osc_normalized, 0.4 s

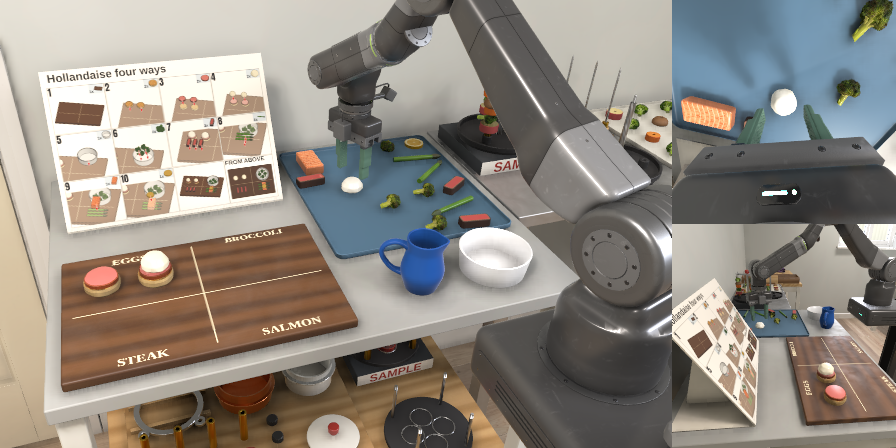R 712 100 57, 0 0 -100, -92 -38 0, 56. Base. Camera -384 551 696, 78 -30 -55, -34 -94 3

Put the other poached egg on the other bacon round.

[-0.003, -0.003, -0.111, 0.000, 0.000, 0.000, -0.01, 0.000, 0.000, 0.000]
